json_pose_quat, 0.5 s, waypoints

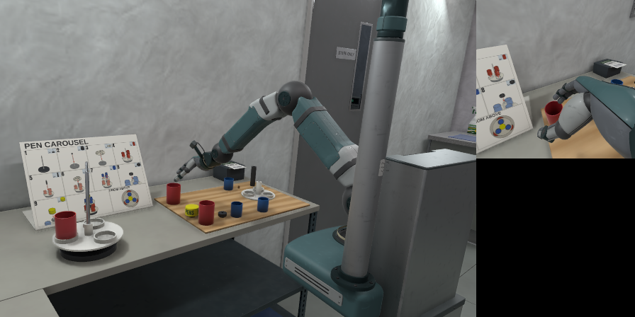R 772 176 140, 41 62 -67, 83 -56 0, 67, tips 15 6 124, 21 88 126, 5 88 125. Camera -502 788 564, 80 -55 -24, -55 -83 7
{"arm": {"position": [0.772, 0.176, 0.140], "rotation": [0.193, -0.805, -0.430, -0.360], "gripper": 0.067, "thumb": [0.015, 0.006, 0.124], "index": [0.021, 0.088, 0.126], "middle": [0.005, 0.088, 0.125]}}

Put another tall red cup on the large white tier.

{"arm": {"position": [0.812, 0.144, 0.111], "rotation": [0.195, -0.805, -0.383, -0.410], "thumb": [0.015, 0.005, 0.124], "index": [0.021, 0.087, 0.126]}}
